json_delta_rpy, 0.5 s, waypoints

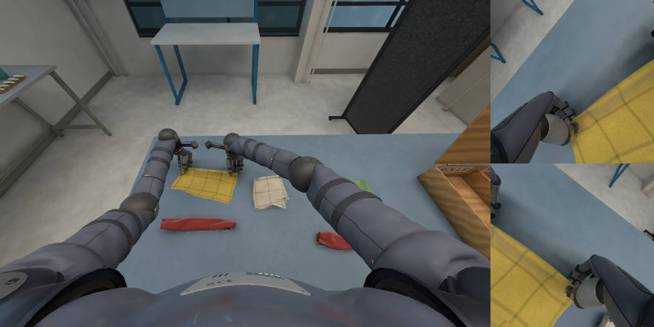R 553 70 30, -49 8 -87, 86 -8 -50, 0, tips 16 44 122, 21 58 125, 4 57 125, -13 52 122, -28 55 109. L 584 296 22, -49 8 -87, -86 13 50, 0, tips 16 -44 122, 20 -58 125, 4 -57 124, -12 -54 122, -28 -55 109. Base. Head 0 54. Camera 123 0 715, 58 0 -81, 0 -100 0

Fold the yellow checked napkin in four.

{"right": {"position": {"x": 8.2, "y": -1.0, "z": 2.5}, "rotation": {"roll": -1.7, "pitch": -2.0, "yaw": -1.4}, "grip": 0.18, "thumb": {"thumb_x": -1.1, "thumb_y": -12.9, "thumb_z": 2.0}, "index": {"index_x": -0.2, "index_y": 5.3, "index_z": 0.2}, "middle": {"middle_x": -0.1, "middle_y": 6.4, "middle_z": 0.9}, "ring": {"ring_x": 0.0, "ring_y": 10.4, "ring_z": 0.0}, "little": {"little_x": 0.0, "little_y": 9.0, "little_z": 0.0}}, "left": {"position": {"x": 13.3, "y": -2.1, "z": 3.2}, "rotation": {"roll": 0.0, "pitch": -1.0, "yaw": 1.3}, "grip": 0.19, "thumb": {"thumb_x": -0.9, "thumb_y": 13.8, "thumb_z": 2.1}, "index": {"index_x": 0.7, "index_y": -5.5, "index_z": 0.1}, "middle": {"middle_x": 0.0, "middle_y": -7.0, "middle_z": 0.8}, "ring": {"ring_x": 0.0, "ring_y": -10.4, "ring_z": 0.0}, "little": {"little_x": 0.0, "little_y": -9.3, "little_z": 0.0}}, "head": {"pan": -0.1, "tilt": 0.0}}
